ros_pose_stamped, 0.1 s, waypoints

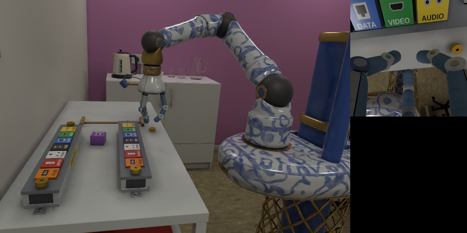R 427 -150 947, 0 -1 -100, -65 -76 1, 27, tips 0 -22 146, 19 11 146, -19 11 146. Base. Camera 601 731 1214, -28 -92 -28, -96 27 6
pose: {position: {x: 0.4266, y: -0.1496, z: 0.9470}, orientation: {x: 0.939, y: -0.344, z: 0.001, w: 0.003}}
gripper: {position: 0.0273}
thumb: {thumb_x: 0.0000, thumb_y: -0.0215, thumb_z: 0.1463}
index: {index_x: 0.0187, index_y: 0.0110, index_z: 0.1464}
middle: {middle_x: -0.0190, middle_y: 0.0106, middle_z: 0.1465}
base: {forward: 0.0000, left: 0.0000, turn_left: 0.000}

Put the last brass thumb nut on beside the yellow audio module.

pose: {position: {x: 0.4067, y: -0.2243, z: 0.9468}, orientation: {x: 0.993, y: -0.119, z: -0.003, w: 0.006}}
gripper: {position: 0.0272}
thumb: {thumb_x: 0.0000, thumb_y: -0.0217, thumb_z: 0.1464}
index: {index_x: 0.0187, index_y: 0.0113, index_z: 0.1463}
middle: {middle_x: -0.0182, middle_y: 0.0112, middle_z: 0.1461}
base: {forward: -0.0001, left: 0.0000, turn_left: 0.000}
